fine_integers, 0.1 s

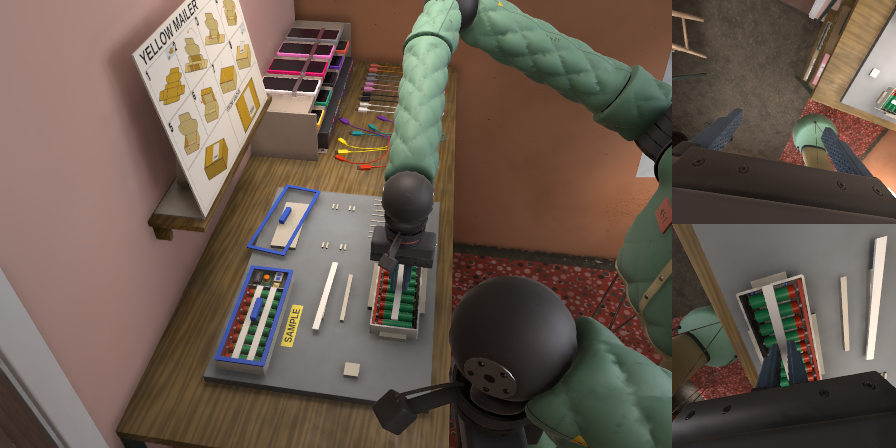R 662 71 75, 1 0 -100, 99 -16 1, 11. L 630 536 325, 0 0 -100, 0 -100 0, 110. Camera 741 786 865, 4 -74 -67, -100 -4 -2
66168,7124,7504,23857,20401,87,1058,62952,53590,32545,31402,6,-16,11000

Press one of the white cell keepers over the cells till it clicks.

64856,7144,6769,23634,20752,-30,765,63013,53613,32519,31393,1,-27,11000
